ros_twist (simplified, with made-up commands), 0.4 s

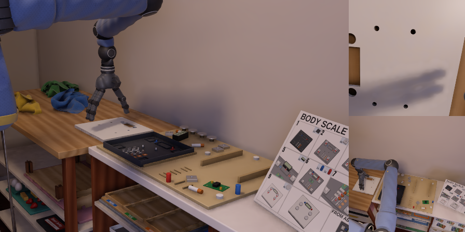R 703 292 86, 0 0 -100, -100 -3 0, 152, tips 0 -92 177, 15 90 178, -15 90 178. Base. Camera -240 -1405 588, 59 77 -26, 80 -61 2

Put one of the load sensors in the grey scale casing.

twist: {linear: {x: 0.132, y: -0.177, z: 0.011}, angular: {x: -0.01, y: 0.02, z: 0.59}}
gripper: {position: 0.126}
thumb: {thumb_x: 0.000, thumb_y: 0.033, thumb_z: 0.000}
index: {index_x: 0.000, index_y: -0.040, index_z: 0.000}
middle: {middle_x: 0.000, middle_y: -0.039, middle_z: 0.000}
cmd_vel: {linear: {x: 0.000, y: 0.000}, angular: {z: 0.000}}
